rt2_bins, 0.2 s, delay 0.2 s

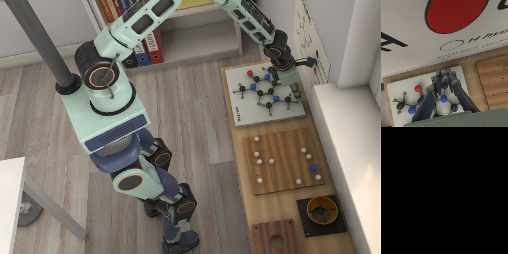R 620 -162 66, 27 -11 -96, -36 -93 0, 16. Base. Camera 30 -906 1260, 13 57 -81, 88 -44 -16

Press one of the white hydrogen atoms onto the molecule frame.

0 128 128 122 128 128 128 255 128 128 128
